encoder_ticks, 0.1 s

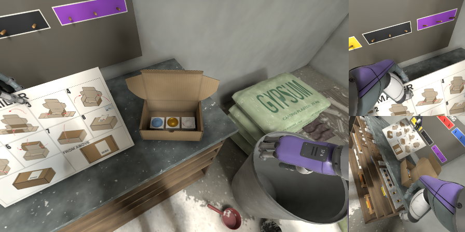R joints -32 52 37 143 75 -53 -44, 288 -275 145, 24 -7 -97, 52 85 7, 33, tips 15 23 124, 21 71 125, 4 71 125, -12 71 121. L joints 27 53 24 117 57 -95 45, 438 395 253, 5 -36 -93, -87 -47 14, 15, tips 15 -34 123, 21 -63 125, 4 -65 125, -12 -66 121. Torso joints 462. Base. Head -2 54. Camera 145 -2 559, 58 -2 -81, -3 -100 0
1686,2641,2474,3670,2900,1441,1551,33,15,23,124,21,71,125,4,71,125,-12,71,121,2357,2652,2316,3383,2701,968,2562,15,15,-34,123,21,-63,125,4,-65,125,-12,-66,121,462,0,0,2048,2029,2665

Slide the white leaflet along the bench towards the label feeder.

1686,2640,2474,3670,2900,1441,1551,33,15,23,124,21,71,125,4,71,125,-12,72,121,2358,2653,2316,3382,2701,968,2562,15,15,-37,123,21,-60,125,4,-64,125,-12,-64,121,462,0,0,2048,2029,2665
